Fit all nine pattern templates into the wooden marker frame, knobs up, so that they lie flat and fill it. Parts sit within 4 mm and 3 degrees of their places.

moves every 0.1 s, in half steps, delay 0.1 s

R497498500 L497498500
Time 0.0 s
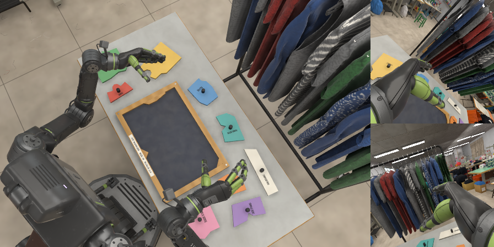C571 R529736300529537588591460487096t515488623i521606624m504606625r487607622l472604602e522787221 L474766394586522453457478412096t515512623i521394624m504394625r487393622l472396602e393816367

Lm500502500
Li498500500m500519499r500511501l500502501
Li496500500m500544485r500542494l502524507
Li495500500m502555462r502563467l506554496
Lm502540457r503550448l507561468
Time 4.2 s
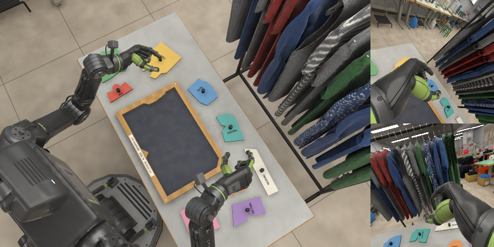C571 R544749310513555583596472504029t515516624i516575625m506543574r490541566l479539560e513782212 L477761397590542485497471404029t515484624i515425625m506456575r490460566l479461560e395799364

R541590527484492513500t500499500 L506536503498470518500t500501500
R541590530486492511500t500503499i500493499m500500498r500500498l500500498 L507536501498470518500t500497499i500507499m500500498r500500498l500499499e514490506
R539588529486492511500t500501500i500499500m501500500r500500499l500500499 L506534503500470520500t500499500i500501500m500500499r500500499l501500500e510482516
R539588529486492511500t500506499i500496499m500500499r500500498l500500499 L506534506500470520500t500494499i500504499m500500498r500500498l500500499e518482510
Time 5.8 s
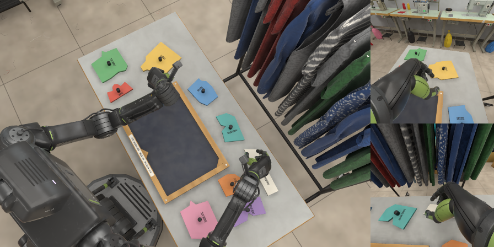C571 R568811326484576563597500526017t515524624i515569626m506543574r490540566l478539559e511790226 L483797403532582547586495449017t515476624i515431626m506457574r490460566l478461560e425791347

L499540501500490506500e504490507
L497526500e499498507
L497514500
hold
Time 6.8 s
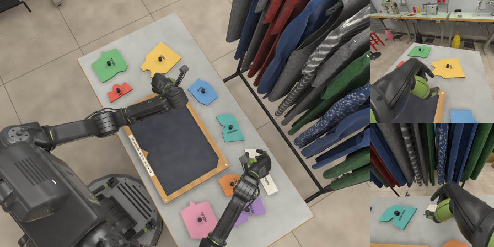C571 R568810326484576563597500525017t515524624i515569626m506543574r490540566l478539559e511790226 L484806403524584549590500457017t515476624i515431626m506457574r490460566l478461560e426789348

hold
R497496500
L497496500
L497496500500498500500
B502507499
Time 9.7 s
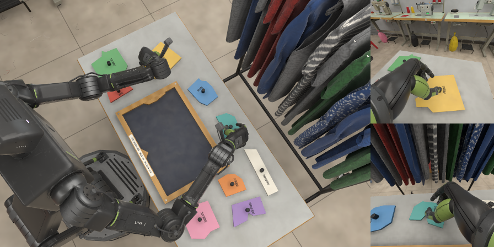C571 R550818355486576563598500522017t515524624i515569626m506543574r490540566l478539559e487792258 L469814436525584549589500454017t515476624i515431626m506457574r490460566l478461560e407790385

R499544507 L499524499e497498506
R495530509 L497510500
R496518507
R497506506
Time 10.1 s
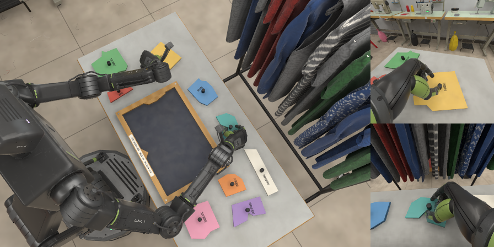C571 R551827357486576563598500522017t515524624i515569626m506543574r490540566l478539559e485794261 L470819436525584549589500454017t515476624i515431626m506457574r490460566l478461560e406790386

hold
hold
Rt500506500i500494500
hold
Ri501493500
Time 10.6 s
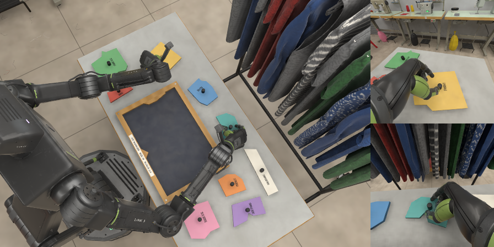C571 R551828357486576563598500521015t515525625i515568626m506543574r490540566l478539559e485795262 L470819436525584549589500454017t515476624i515431626m506457574r490460566l478461560e406790386

Rt500505500i501493500
Ri501494500
Rt500505500i501493500
Rt500502499i500496499
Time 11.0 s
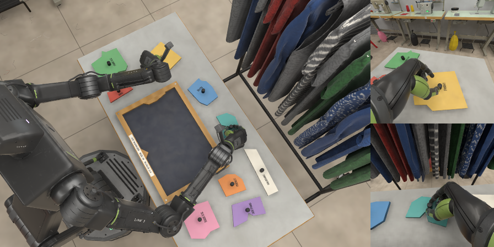C571 R551828357486576563598500521005t515531625i516560626m506543575r490540566l478539559e485795262 L470819436525584549589500454017t515476624i515431626m506457574r490460566l478461560e406790386

Rt500507498i501492497m500500498r500500498l501500498
Rm500500497r500500497
Rt500509498i501492498m500500497l501500497
Rm500500497r500500497
Rm500500497r500500497l500500498
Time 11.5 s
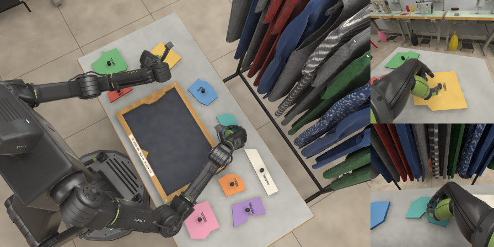C571 R551828357486576563598500521004t515532625i516558626m506543572r490540563l479539557e485795262 L470819436525584549589500454017t515476624i515431626m506457574r490460566l478461560e406790386

Rt501508498m500500497r500500497l500500498
R497496500
R497484500m500500497r500501498l500501498
R497468500
R496442496500502500500
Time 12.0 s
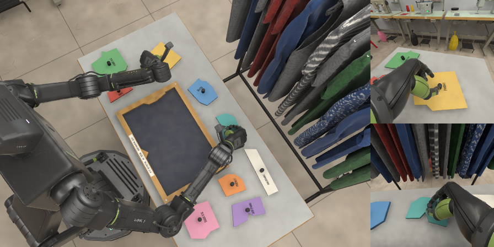C571 R551827357486576563598500521004t515532625i516558626m506543568r490540560l479539554e485795261 L470819436525584549589500454017t515476624i515431626m506457574r490460566l478461560e406790386

R490428493500506500500m500501498r499501499l500501499
R480436481500518500500
R468456470499530501500
R463476466500536500500
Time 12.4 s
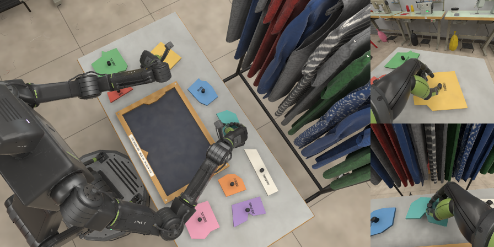C571 R549814355491576564599500515004t515532625i516558626m507544565r490542558l478541553e486793258 L470819436525584549589500454017t515476624i515431626m506457574r490460566l478461560e406790386

R465490464500538500500
R465498464500538500500
R463498466500538500500
R463498466500536500500
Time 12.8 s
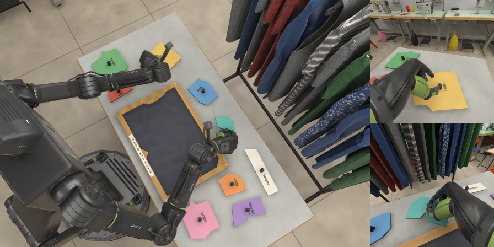C571 R543811347509576564599500486005t515532625i516558626m507545565r490542558l478541553e479799254 L470819436525584549589500454017t515476624i515431626m506457574r490460566l478461560e406790386

R465498464499536499500
R465500464497538500500e473522511
R465500467499538501500e477520516
R464500469500538500500e477522519
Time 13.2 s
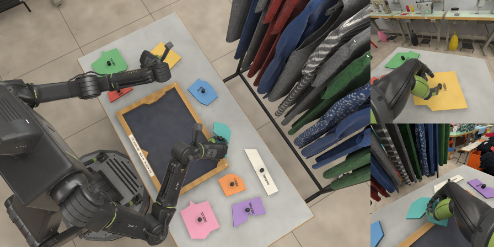C571 R536811339527576559591500459005t515532625i516558626m507545565r490542558l478541553e472805255 L470819436525584549589500454017t515476624i515431626m506457574r490460566l478461560e406790386

R462500467500538500500e475520521
R463500466499538501500
R465498467499538501500
R464500469499538501500
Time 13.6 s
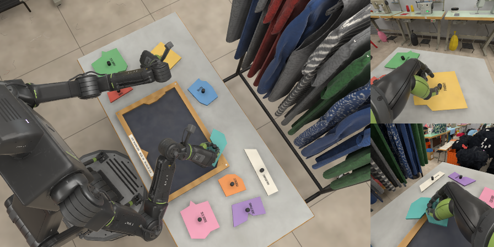C571 R530811330543576549575500434005t515532625i516558626m507545565r490542558l478541553e466809259 L470819436525584549589500454017t515476624i515431626m506457574r490460566l478461560e406790386

R465500470499536499500e470520535
R466498469499538499500e453526544
R466502469499536501500e441528552
R471522476499530501500e440524537
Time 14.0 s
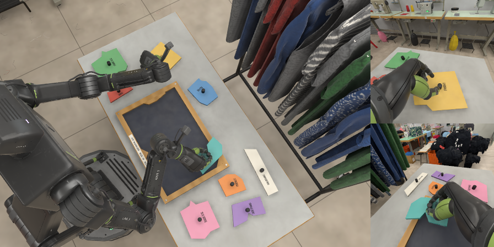C571 R523811322555576535554500416005t515532625i516558626m507545565r490542558l478541553e459814266 L470819436525584549589500454017t515476624i515431626m506457574r490460566l478461560e406790386

R478542482499522501500e452518516
R490540490500512500500
R496530496
R497516500
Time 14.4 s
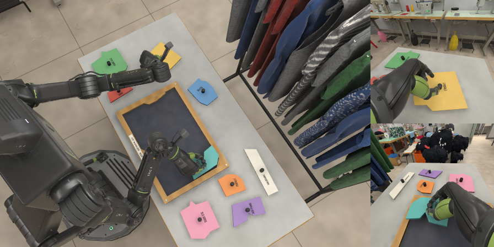C571 R519818318560576525539500408005t515532625i516558626m507545565r490542558l478541553e449818270 L470819436525584549589500454017t515476624i515431626m506457574r490460566l478461560e406790386

R497506500
R497500500
hold
hold
